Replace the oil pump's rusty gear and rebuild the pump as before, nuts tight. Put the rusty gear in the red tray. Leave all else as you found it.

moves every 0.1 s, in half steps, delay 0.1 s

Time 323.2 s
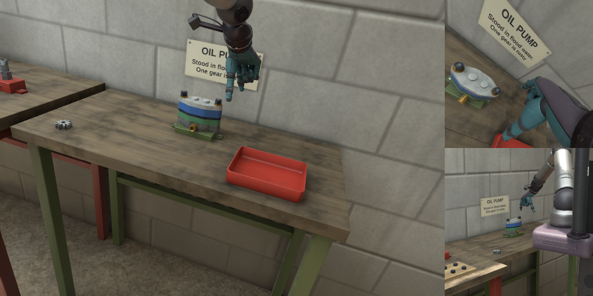C529 R516559437506600496534502594072t515488623i515605624m506543575r490540566l479539560e448465361

Re503504501
hold
R496496500
hold
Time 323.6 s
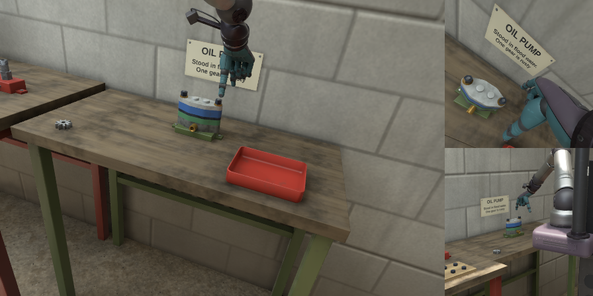C529 R512558441500600500531500595072t515488623i515605624m506543575r490540566l479539560e449466361

hold
hold
hold
R496496497
hold
hold
R496496497
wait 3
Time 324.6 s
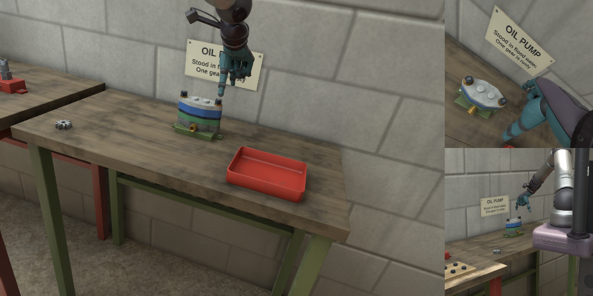C529 R512558441500600500531500595072t515488623i515605624m506543575r490540566l479539560e448465361

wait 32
R485510497t500502501i500496501
R472524495t500512502i500483502
R463540495t500512501i500483501
R465548494t500513500i500487500
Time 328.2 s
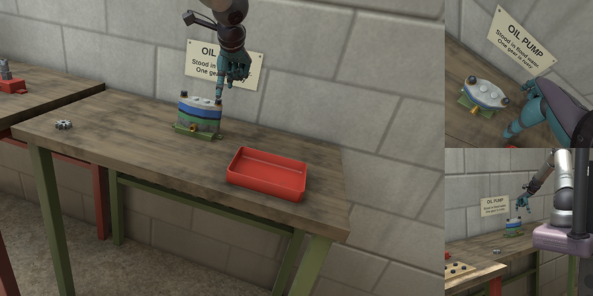C529 R509560441500600500531500595061t515493624i515595626m506543575r490540566l479539560e448465360

R475548496t500508500i500496500
R483540494i500498500
R475526484t500503498
R462514473t500501500i500492500m500500499
